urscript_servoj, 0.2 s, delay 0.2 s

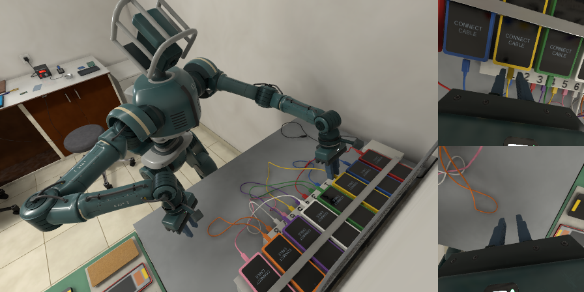R joints 62 86 -62 131 83 -83 36, 351 -336 120, 16 3 -99, 15 -99 -1, 23. L joints 79 7 -62 43 59 -80 10, 685 84 121, 31 -12 -94, -36 -93 0, 23. Torso joints 377. Base. Camera 660 -546 766, -45 60 -66, 85 52 -10
servoj([1.0767, 1.5049, -1.0855, 2.2849, 1.4507, -1.4462, 0.6318]) # right
rq_move(201) # right
servoj([1.3713, 0.1178, -1.0845, 0.7507, 1.0314, -1.3895, 0.1769]) # left
rq_move(201) # left
set_torso([0.377])
set_base([0.000, 0.000, 0.0000])

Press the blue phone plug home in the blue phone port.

servoj([1.0777, 1.5053, -1.0847, 2.2859, 1.4517, -1.4474, 0.6324]) # right
servoj([1.3881, 0.1512, -1.0879, 0.8210, 1.0449, -1.4332, 0.2214]) # left
set_base([0.000, 0.000, -0.0001])
